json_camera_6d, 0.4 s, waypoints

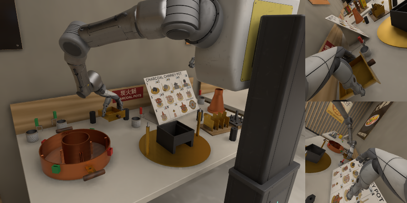R 296 -201 1350, -42 89 16, -84 -32 -44, 104, tips 9 -10 133, 25 112 135, 7 113 135, -11 113 131. L -225 62 1213, -3 94 34, -72 22 -66, 93, tips 9 6 134, 25 -102 136, 7 -103 136, -11 -103 132. Base. Camera 577, 3 -94 -34
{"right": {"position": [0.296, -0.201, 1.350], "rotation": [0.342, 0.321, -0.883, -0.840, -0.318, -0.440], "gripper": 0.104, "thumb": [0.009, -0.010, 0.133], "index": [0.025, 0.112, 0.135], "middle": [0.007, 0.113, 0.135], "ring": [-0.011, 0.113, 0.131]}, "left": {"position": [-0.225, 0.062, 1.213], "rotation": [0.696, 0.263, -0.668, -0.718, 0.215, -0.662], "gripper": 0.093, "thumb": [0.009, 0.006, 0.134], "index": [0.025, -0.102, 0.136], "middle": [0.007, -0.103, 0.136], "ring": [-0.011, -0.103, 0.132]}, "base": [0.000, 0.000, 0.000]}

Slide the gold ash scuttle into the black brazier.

{"right": {"position": [0.298, -0.202, 1.346], "rotation": [0.342, 0.324, -0.882, -0.839, -0.318, -0.442], "gripper": 0.104, "thumb": [0.009, -0.010, 0.133], "index": [0.025, 0.112, 0.135], "middle": [0.007, 0.113, 0.135], "ring": [-0.011, 0.113, 0.131]}, "left": {"position": [-0.223, 0.060, 1.209], "rotation": [0.695, 0.265, -0.668, -0.718, 0.215, -0.662], "gripper": 0.078, "thumb": [0.006, -0.017, 0.137], "index": [0.024, -0.088, 0.137], "middle": [0.006, -0.095, 0.135], "ring": [-0.011, -0.098, 0.131]}, "base": [-0.075, 0.001, -0.002]}
